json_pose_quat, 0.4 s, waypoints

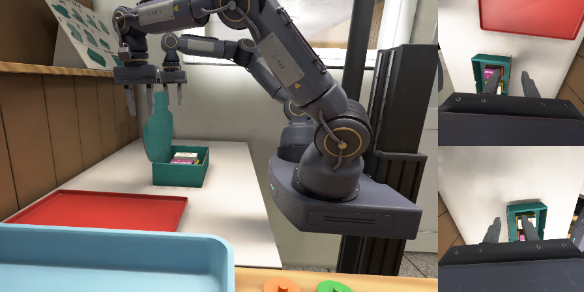R 557 -234 240, -6 4 -100, -100 -3 6, 40. L 559 91 239, -7 -4 -100, 100 3 -7, 42. Base. Camera 287 765 323, 8 -97 -25, -100 -9 3
{"right": {"position": [0.557, -0.234, 0.240], "rotation": [0.008, 0.716, -0.698, -0.034], "gripper": 0.040}, "left": {"position": [0.559, 0.091, 0.239], "rotation": [0.010, -0.695, -0.718, 0.037], "gripper": 0.042}, "base": [0.000, 0.000, 0.000]}

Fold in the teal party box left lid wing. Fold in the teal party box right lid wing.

{"right": {"position": [0.568, -0.222, 0.240]}, "left": {"position": [0.559, 0.090, 0.239], "rotation": [0.008, -0.695, -0.718, 0.036]}}
